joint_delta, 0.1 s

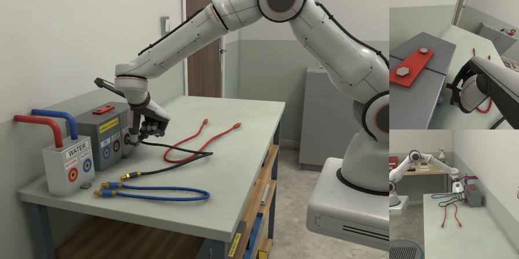R joints -17 39 84 -66 73 113, 745 49 39, 27 1 -96, 4 -100 0, 0, tips 18 55 154, 26 79 157, 10 63 92, -14 60 82, -31 58 74. Torso joints 490. Base. Camera 82 892 442, 45 -83 -32, -88 -47 -2

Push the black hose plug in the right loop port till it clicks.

R498530445494542488500t509521489i505477486m500500500r500500500l501500500
